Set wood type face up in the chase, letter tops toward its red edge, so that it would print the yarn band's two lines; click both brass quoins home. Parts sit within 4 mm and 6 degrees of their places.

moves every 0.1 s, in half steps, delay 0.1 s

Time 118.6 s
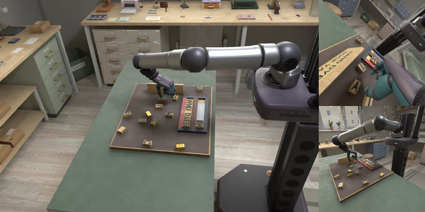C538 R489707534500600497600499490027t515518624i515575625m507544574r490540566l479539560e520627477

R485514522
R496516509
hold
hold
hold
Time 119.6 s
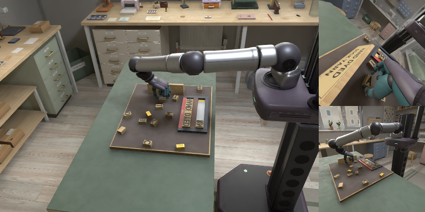C538 R485714539500600500600500491027t515518624i515575625m507544574r490540566l479539560e520635485

R502510501i500496500
Rt500504500i500496500
Rt500504500i500498500
Rt500501500i500498500
Rt500506498i500492498m500500499r500500499l500500498
Rt501512497i502487497m500500497r500500497
Rt501514497i502486497l501500497
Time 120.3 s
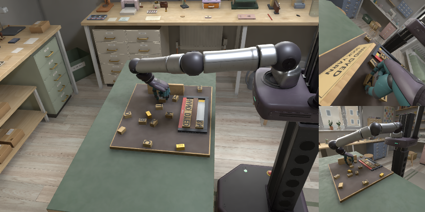C538 R484716539500600500600500491019t515523624i515570625m507544573r490540565l479540559e520636486

Rm500500497r500500497
R502496501t501514497m500500497r500500497l501500498
R502476501m500500497r500500497l500500498
R504454500502496501500m500500497r500500497l500500498
R511446492502484501500
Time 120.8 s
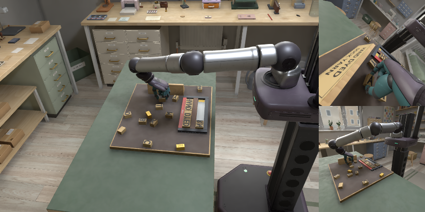C538 R484714539500600500600500491018t515524624i516570625m507544568r490540560l479540555e520636485

R520454481501466503500i501486497m500500497r500501497l500501498
R532472467499440502500
R543486457498420504500m500500497l500501498e523458353
R551496449498404504500
R557500448500398504500m500501498r499501499l500501498
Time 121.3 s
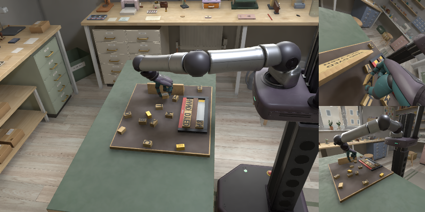C538 R490706534498600499596503528018t515524624i515570625m507544564r490541557l479541552e522626467

R557500448500394504500
R557502448499392502500
R555502447497392501500r500502499
R555502447497392501500e575416423
R555502447496394503500
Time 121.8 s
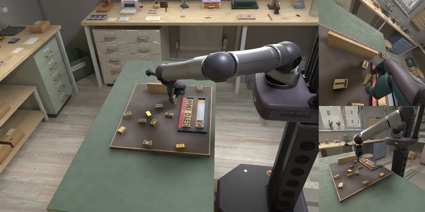C538 R501706522497600494547506588019t515524624i515570625m507545562r490543556l478542551e535613437

R557502448497394501500
R556502449496394500500
R554502448496394498500
R554500448496394498500
R552500448496394498500
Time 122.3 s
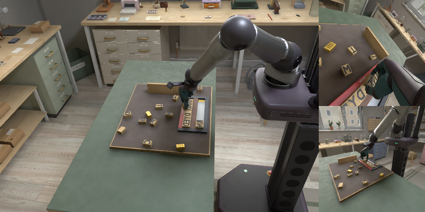C538 R514707510504599491470510595019t515524624i515570625m507545562r490543556l478542551e547587439

R550498447496394500500e527404664
R547498445496394500500e526432648
R544498446496400500500e524454621
R542500451496410498500
R534506461496430498500
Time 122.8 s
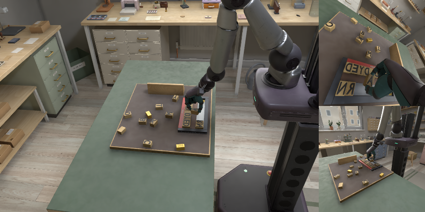C538 R523706499511599494415512552019t515524624i515570625m507545562r490543556l478542551e551567471

R527514473497450496500
R516524486499472497500
R508528497
R504524502498496499500
R501516503
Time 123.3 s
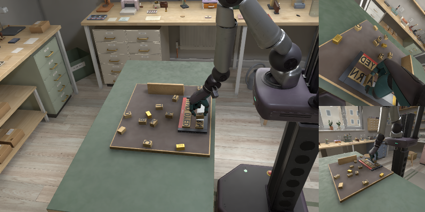C538 R529709493514599498403514518019t515524624i515570625m507545562r490543556l478542551e550568479

hold
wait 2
R504502502
R506504501501502503500
R505508498
R504510497t500513497
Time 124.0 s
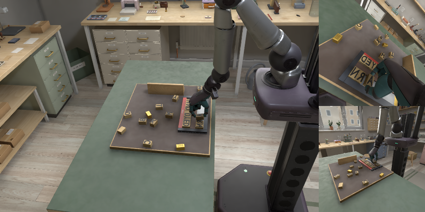C538 R529711494514599497403514517019t515524624i515570625m507545562r490543556l478542551e547570480

R499510497
R496508498
R497508496501500507500
R503510495502500514500
R509514495504500520500
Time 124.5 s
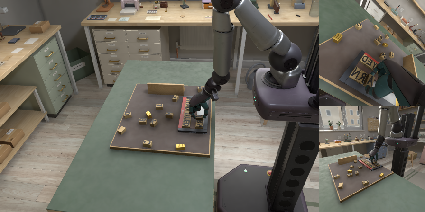C538 R528712493513599498403513518019t515524624i515570625m507545562r490543556l478542551e545572479

R511514496505500522500
R510512498503500517500
hold
hold
hold
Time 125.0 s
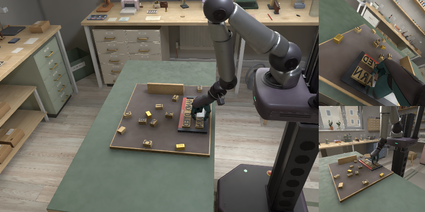C538 R529714492500600500402500518019t515523624i515569625m507545562r490543556l478542551e539580476

hold
Rt500507499i501493499
Rt501500500i500499500
Rt500498500i500502500
Rt500496500i500504500
hold
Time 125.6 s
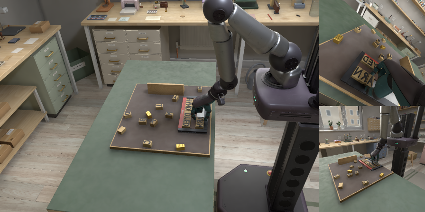C538 R529714492499600500402499518022t515521624i515571625m507545562r490543556l478542551e539580476

hold
Ri500503500
Rt500499500
Ri500503500
hold
R502492501t500498500i500503500
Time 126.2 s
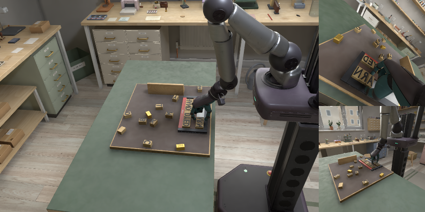C538 R529714492500600500402500518025t514519624i515573625m507545562r490543556l478542551e539580476

R502472501
R497460510504492500500i500502500m500499505r500499502l500499501
R489462528512478499500i500500501m500499506r500498506l501498505
R475476552523458498500i500499500m500500506r500499504l500499504
R458488577535436501500i500499500m499500506r500497504l501499506
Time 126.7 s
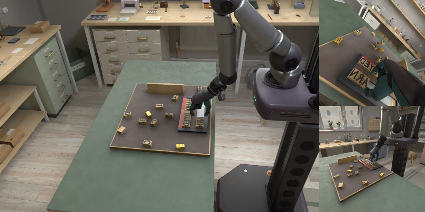C538 R528708494500600504401499511028t514518624i515577626m507544567r490541560l478540554e545573477

R448498597542418505500m499500505r500498504
R447502610548408512500t501500500m500499504l501499504e475528550
R448498615547404518500m500500502r500500502e469536558
R447490617545404526500m500500501r500500502l500500501e470540566
R451478614539406530500r500501501e479536574
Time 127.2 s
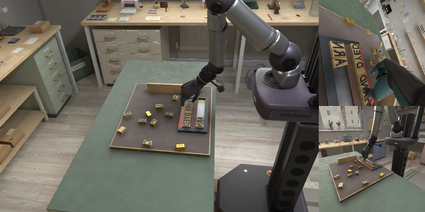C538 R517707514485594529410499456027t515517624i515576625m506543574r490539564l479539559e542576486

R454468609531412533500r500501501
R464468592524426529500
R474480572516444526500
R484510546510464516500
R493546523505482509500
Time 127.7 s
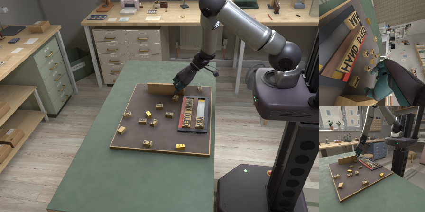C538 R505700537444578528455500411027t515517624i515576625m506544574r490540566l479539560e539584502

R499562506
R500552500
R501530498
hold
R503506499500500500500
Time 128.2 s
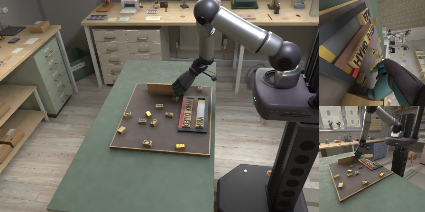C538 R504710539441576526460499409027t515517624i515576625m506544574r490540566l479539560e535593509

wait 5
R503500499
hold
hold
R501514498
R500526496
R500530496
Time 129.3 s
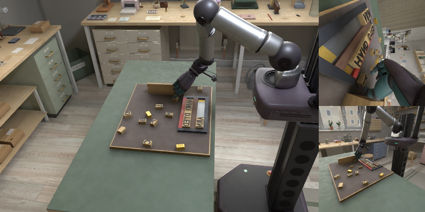C538 R504710539441576526460499409027t515517624i515576625m506544574r490540566l479539560e535594509

R501526498
R501518498
R502514496t500505500i500495500
R500508496
Ri500494500
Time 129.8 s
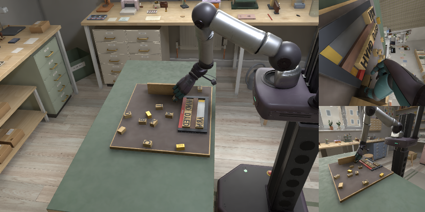C538 R504715538441576526460499409026t515518624i515575626m506544574r490540566l479539560e533598511

Rt500504500i500494500
Ri500494500
Ri501495499
Rt500509498i501490497m500500497r500500497l500500498
Rt501515497i502486496l501500497
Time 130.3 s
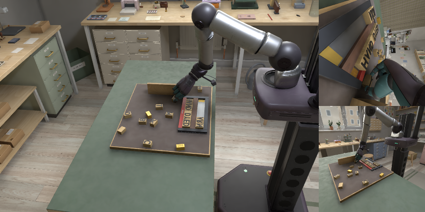C538 R504715538441576526460499409020t515522625i515569626m506544574r490540566l479539560e533598510

Ri501488497m500500497r500500497
Rt501516497i501486497m500500497r500500497l501501497
R503498499m500500497r500500497
R503476499i502486496m500500497r500500497l500500498
R503454499m500500497r500500497l500500498
